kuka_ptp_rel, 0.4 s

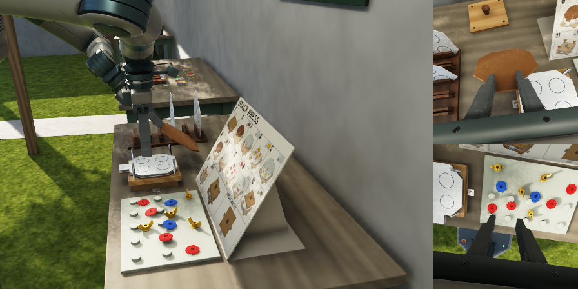R joints 86 35 -113 122 73 -70 91, 468 -144 192, 0 0 -100, 0 -100 0, 40. L joints 46 42 -86 131 10 -89 87, 524 166 162, 62 0 -78, 0 -100 0, 39. Torso joints 917. Base. Camera 451 -1146 596, 19 91 -37, 98 -21 -2

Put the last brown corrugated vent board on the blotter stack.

R: PTP_REL {A1 0.01, A2 -0.01, A3 0.01, A4 -0.06, A5 0.04, A6 0.01, A7 -0.06}
L: PTP_REL {A1 -9.45, A2 -7.22, A3 -10.80, A4 -2.37, A5 -30.72, A6 -6.89, A7 5.09}
L: GRIP(32.4)
